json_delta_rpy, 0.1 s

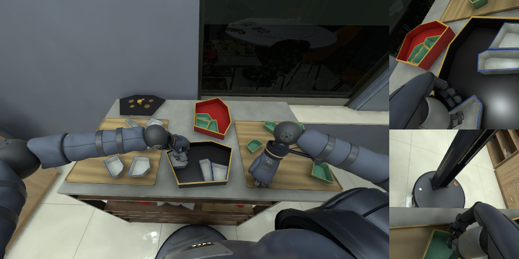R 263 -327 830, 14 -18 -97, -60 77 -22, 0, tips 15 40 124, 23 53 125, 6 53 125, -10 41 58, -21 40 53. L 446 -47 829, -6 12 -99, -56 82 13, 14, tips 15 -32 124, 24 -61 125, 7 -62 125, -10 -41 66, -21 -39 60. Base. Head -16 49. Camera 125 -21 1370, 63 -18 -75, -27 -96 0

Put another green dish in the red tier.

{"right": {"position": {"x": 0.1, "y": 0.0, "z": 12.2}, "rotation": {"roll": 0.0, "pitch": 0.0, "yaw": -0.3}, "little": {"little_x": -0.2, "little_y": 0.7, "little_z": -1.0}}, "left": {"position": {"x": 0.2, "y": 0.8, "z": 8.5}, "rotation": {"roll": 0.0, "pitch": 0.0, "yaw": -0.3}, "grip": 0.15}}
